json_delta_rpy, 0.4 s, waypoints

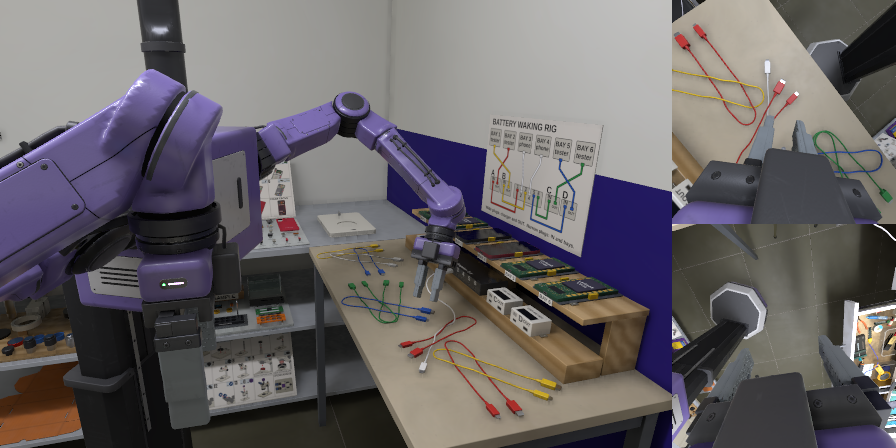R 279 -360 315, 0 0 -100, 42 -91 0, 94. L 474 256 108, -16 -42 -89, -93 36 0, 29. Base. Camera 479 -655 556, -22 93 -30, 97 22 -1

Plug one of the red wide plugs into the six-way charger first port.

{"right": {"position": {"x": 0.1, "y": -0.4, "z": -0.2}, "rotation": {"roll": 0.1, "pitch": 0.0, "yaw": 0.0}}, "left": {"position": {"x": -5.9, "y": -73.8, "z": -1.4}, "rotation": {"roll": -0.5, "pitch": 0.2, "yaw": -27.2}}}
